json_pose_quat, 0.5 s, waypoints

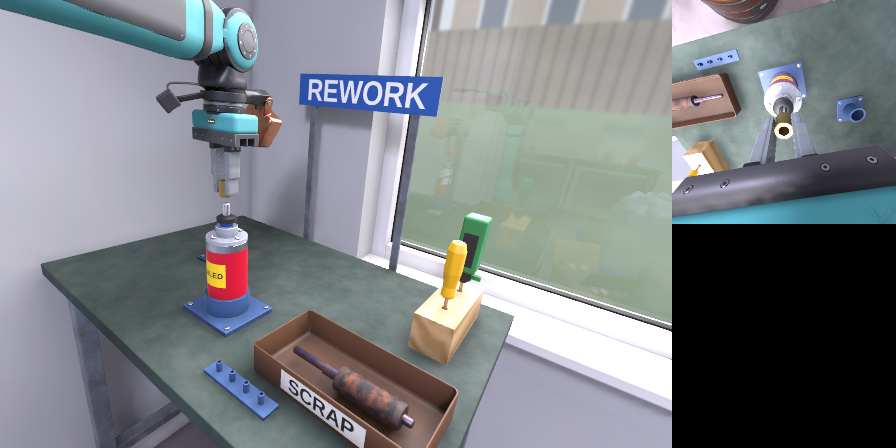R 542 405 1026, 0 0 -100, -42 91 0, 21. Camera 415 -178 1168, 49 81 -32, 87 -49 9
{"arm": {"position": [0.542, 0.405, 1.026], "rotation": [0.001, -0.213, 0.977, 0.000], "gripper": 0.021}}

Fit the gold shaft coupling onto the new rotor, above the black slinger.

{"arm": {"position": [0.542, 0.405, 1.014], "rotation": [0.002, -0.212, 0.977, 0.001], "gripper": 0.000}}
